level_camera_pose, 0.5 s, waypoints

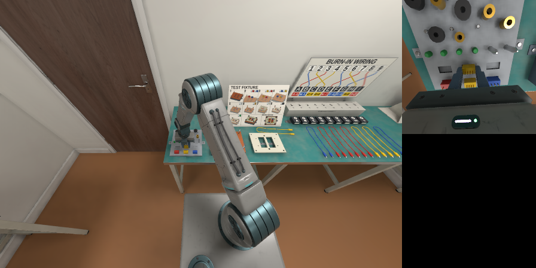R -98 739 500, 0 100 0, 100 0 1, 29. Base. Camera 1571, 0 78 63, 100 0 0
R475685375500600500600500501029 B500500500

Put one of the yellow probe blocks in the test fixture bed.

R478680375500600500600500501020
